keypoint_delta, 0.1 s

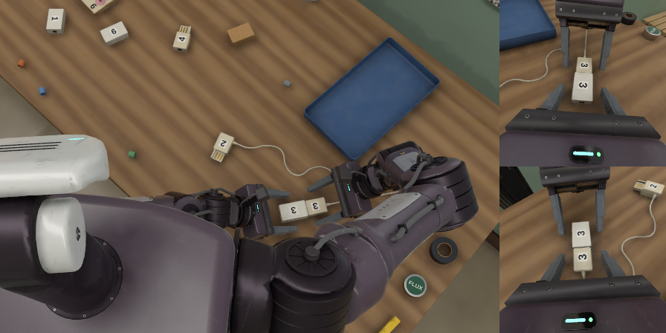R 159 1299 362, -68 72 -15, -21 0 98, 70. L 89 1300 346, 76 63 17, 21 0 -98, 70. Base. Camera 1321, 1 94 33, 100 -1 0

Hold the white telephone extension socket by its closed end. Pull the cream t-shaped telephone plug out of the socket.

R498502500497500515504499486 L501501500495501523505501476 B500500500
